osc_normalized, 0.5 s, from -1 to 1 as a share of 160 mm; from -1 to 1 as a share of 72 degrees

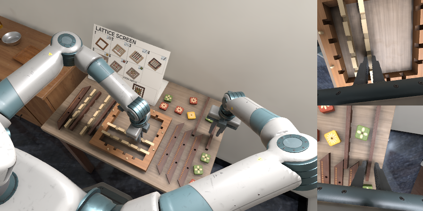R 617 -410 58, 0 0 -100, -1 -100 0, 25. L 445 -99 29, -1 0 -100, 100 -1 -1, 11. Base. Camera 98 -303 940, 51 18 -84, 41 -91 5

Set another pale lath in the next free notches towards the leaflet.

[0.000, 0.000, 0.000, 0.000, 0.000, 0.000, 0.61, 0.005, -0.001, -0.002, 0.000, -0.002, 0.000, 0.61, 0.000, 0.000, 0.000]
